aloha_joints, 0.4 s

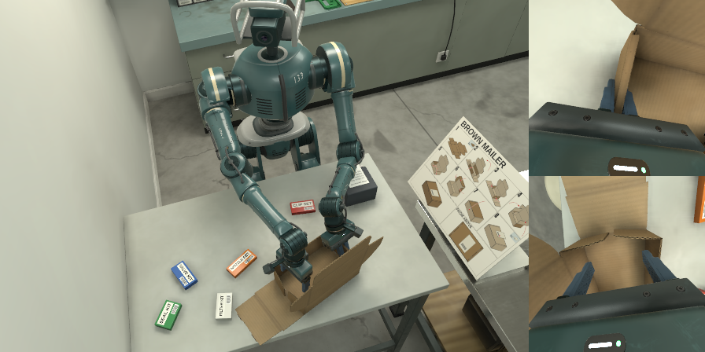R joints 77 1 -73 24 -111 85 86, 637 -122 90, 0 -1 -100, -90 -44 0, 86. L joints 40 -2 -37 70 2 -90 -125, 583 72 30, 38 15 -91, 36 -93 0, 9. Torso joints 437. Base. Camera 1217 -277 1284, -64 11 -76, 25 96 -8
[0.700, -0.026, -0.639, 1.229, 0.041, -1.579, -2.186, 0.08, 1.352, 0.014, -1.282, 0.416, -1.930, 1.486, 1.502, 0.78, 0.437, 0.000, 0.000, 0.000]

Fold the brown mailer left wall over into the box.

[0.677, -0.029, -0.665, 1.179, 0.009, -1.506, -2.155, 0.18, 1.360, -0.002, -1.278, 0.375, -1.927, 1.479, 1.480, 0.78, 0.436, 0.000, 0.000, 0.001]
